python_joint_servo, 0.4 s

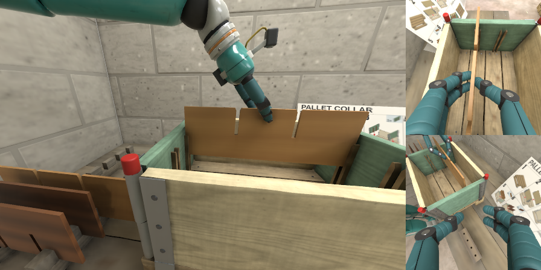R joints 45 120 -48 99 -23 58 -162, 407 -440 1099, 39 54 -74, 81 -58 0, 34, tips 0 -26 145, 12 25 147, -12 25 147. L joints 94 35 -72 84 -75 56 -121, 491 -112 1019, 2 -60 -80, -100 6 -7, 0, tips 0 8 144, 12 -9 146, -12 -8 146. Torso joints 481. Base. Head 3 20. Camera 201 5 1077, 94 5 -34, 5 -100 0
right.servo_j([0.778, 2.093, -0.837, 1.730, -0.409, 1.018, -2.827])
right.gripper.move(0.034)
right.move_thumb(0.000, -0.026, 0.145)
right.move_index(0.012, 0.025, 0.147)
right.move_middle(-0.012, 0.025, 0.147)
left.servo_j([1.646, 0.608, -1.249, 1.461, -1.306, 0.986, -2.111])
left.gripper.move(0.000)
left.move_thumb(0.000, 0.008, 0.144)
left.move_index(0.012, -0.009, 0.146)
left.move_middle(-0.012, -0.008, 0.146)
torso.move(0.481)
base.move(0.000, 0.000, 0.000)
head.move(0.051, 0.350)

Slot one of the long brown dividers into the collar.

right.move_thumb(0.000, -0.027, 0.146)
right.move_middle(-0.012, 0.026, 0.147)
left.servo_j([1.574, 0.582, -1.283, 1.453, -1.360, 0.924, -2.133])
left.move_thumb(0.000, -0.021, 0.126)
left.move_index(0.012, 0.017, 0.131)
left.move_middle(-0.012, 0.018, 0.131)
head.move(0.049, 0.350)
